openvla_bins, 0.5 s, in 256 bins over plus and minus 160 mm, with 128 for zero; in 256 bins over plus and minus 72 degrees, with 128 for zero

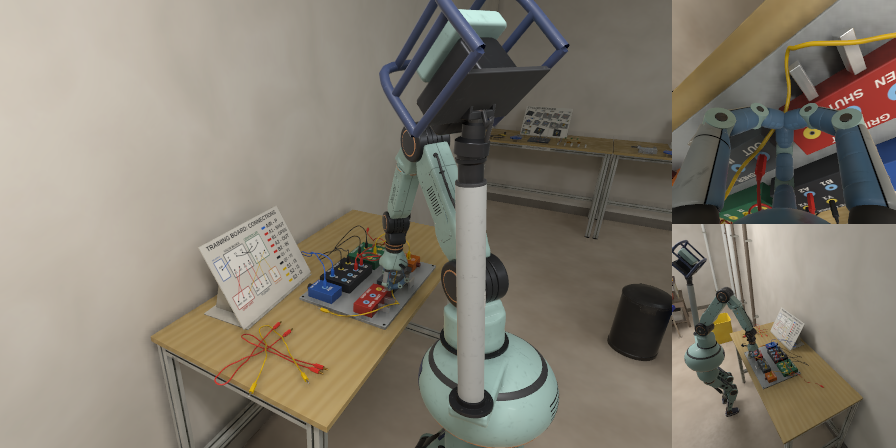R 195 224 1469, 0 92 39, -99 -4 11, 0, tips 0 -7 135, 5 4 134, -7 5 135. Base. Camera 1661, 0 -92 -39

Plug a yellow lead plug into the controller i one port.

128 105 119 128 128 128 0 128 128 128 128 128 128 128 128 128 128 128 128
